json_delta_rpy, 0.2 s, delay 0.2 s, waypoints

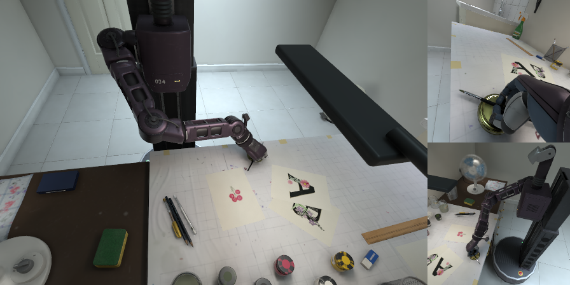R 340 328 8, -26 27 -93, 71 71 0, 0, tips 15 29 90, 16 45 92, 5 37 57, -8 34 50, -18 34 46. Camera 816 5 650, -65 18 -74, 19 98 8

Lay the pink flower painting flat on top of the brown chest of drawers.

{"arm": {"position": {"x": 0.2, "y": 0.4, "z": -0.3}, "rotation": {"roll": -0.2, "pitch": 0.2, "yaw": -0.2}, "grip": 0.13, "thumb": {"thumb_x": 0.0, "thumb_y": -5.9, "thumb_z": -0.1}, "index": {"index_x": -1.0, "index_y": 11.0, "index_z": -1.0}, "middle": {"middle_x": 0.0, "middle_y": -0.9, "middle_z": 3.1}, "ring": {"ring_x": 0.0, "ring_y": 0.0, "ring_z": 3.2}, "little": {"little_x": -0.1, "little_y": 0.0, "little_z": 2.2}}}
